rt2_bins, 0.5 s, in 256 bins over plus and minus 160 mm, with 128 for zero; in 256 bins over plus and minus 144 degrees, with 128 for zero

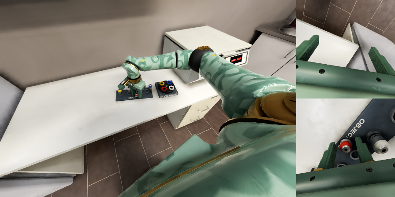R 548 -207 784, 0 -1 -100, 91 42 0, 43. L 402 404 1004, 0 0 -100, 0 100 0, 110. Base. Head -34 52. Camera 174 -42 1260, 51 -34 -79, -56 -83 0

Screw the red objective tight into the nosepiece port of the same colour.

0 128 128 129 128 128 128 210 128 128 128 128 128 128 0 128 128 128 128 128
